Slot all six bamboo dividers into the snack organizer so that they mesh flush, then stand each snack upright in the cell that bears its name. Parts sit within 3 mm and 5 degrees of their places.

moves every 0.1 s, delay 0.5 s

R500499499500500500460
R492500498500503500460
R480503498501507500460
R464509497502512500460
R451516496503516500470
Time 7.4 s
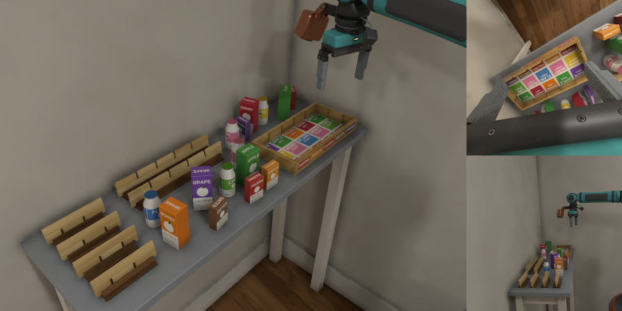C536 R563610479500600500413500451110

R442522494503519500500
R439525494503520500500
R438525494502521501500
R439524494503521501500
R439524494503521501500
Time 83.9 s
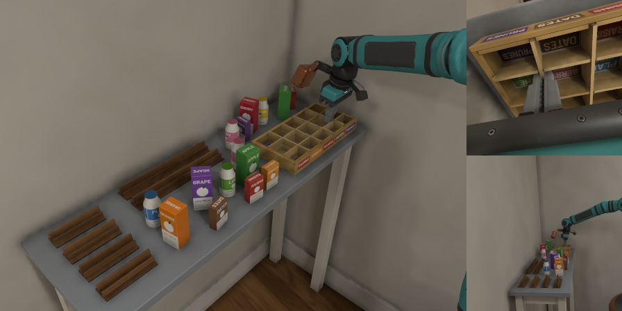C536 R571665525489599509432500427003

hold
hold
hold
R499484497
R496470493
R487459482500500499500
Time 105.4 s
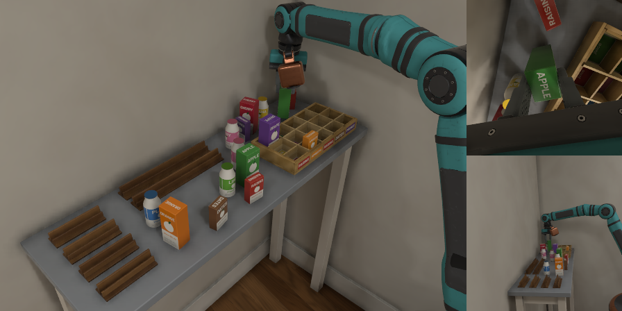C536 R539647546499600500599501485037

R494496453500520501500
R493497454500520501500
R495499456500519501500
R495502459499518500500
R497507470499513500500
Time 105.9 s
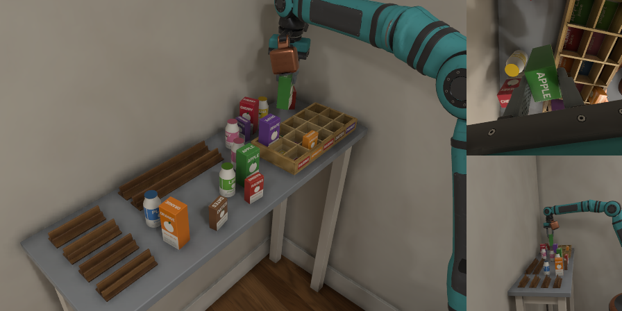C536 R537634530500600501592500461037

R498510481500508500500
R499508492
R500503496500501501500
hold
R501498499
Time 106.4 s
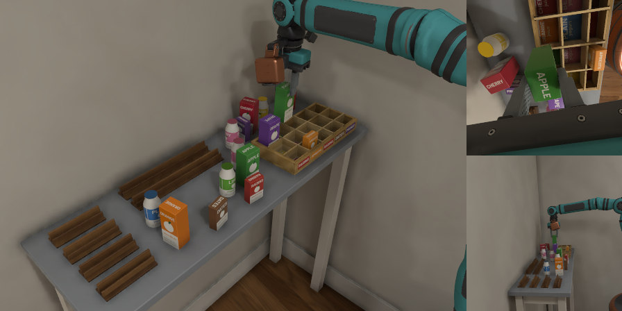C536 R534635510499600500576501435037

hold
hold
hold
R501510500
R502521500
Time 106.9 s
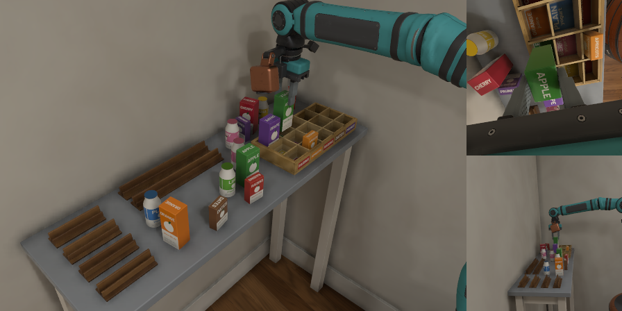C536 R533638507499600500573501432037

R502528500
R501526499
R501520499
R501514499
R501507500
R501503499
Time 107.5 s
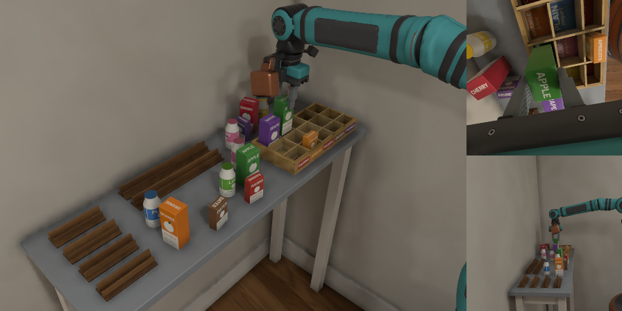C536 R534644507499600500573501432037

hold
R501501499500500500511
hold
hold
hold
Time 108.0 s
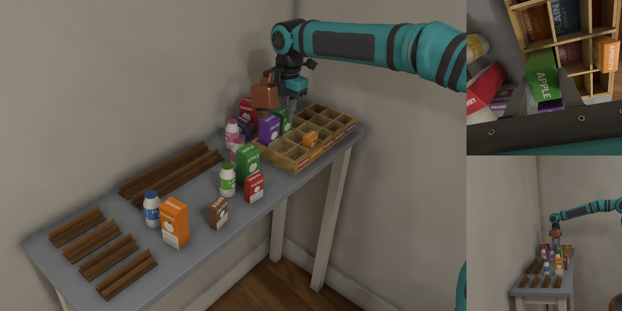C536 R534650507499600500573501432037

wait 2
R500487499
R498476500
R489465502500501500500
R476464505500502500500
R461474508500504499500
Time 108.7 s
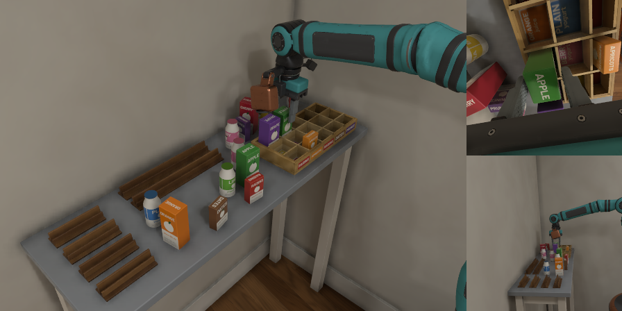C536 R534651507499600500573501432048

R451487510500504499508
R447502512500505499500
R449512511500504500500
R459524509500504500500
R471532505
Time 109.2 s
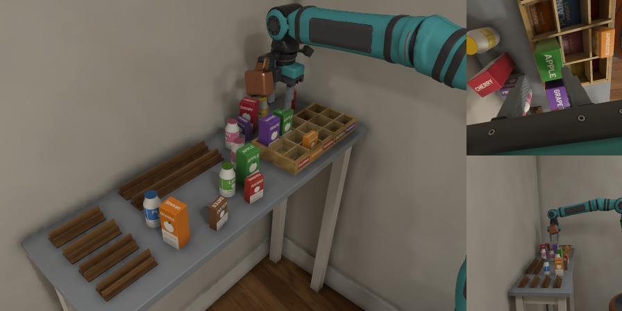C536 R527639509499600500572501430048

R485531503
R495525500
R500513499500500501500
hold
R501500500
